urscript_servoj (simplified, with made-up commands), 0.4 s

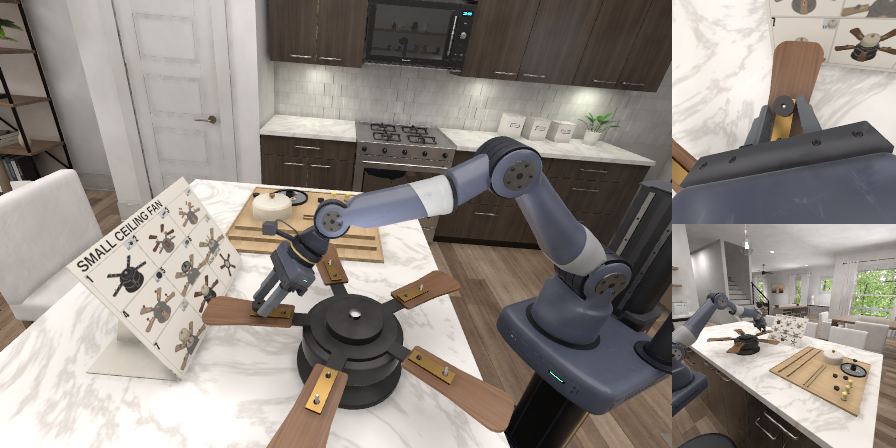R joints 19 56 50 19 39 -29, 769 -195 143, 63 0 -78, -1 -100 0, 37. Torso joints 560. Base. Camera 871 326 614, -38 -79 -47, -91 40 7
servoj([0.3304, 0.9720, 0.8667, 0.3280, 0.6731, -0.5094])
rq_move(170)
set_torso([0.560])
set_base([0.000, 0.000, 0.0000])

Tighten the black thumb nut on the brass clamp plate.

servoj([0.4425, 1.1795, 0.4649, 0.6461, 1.1957, -1.1998])
set_base([0.000, 0.000, -0.0001])
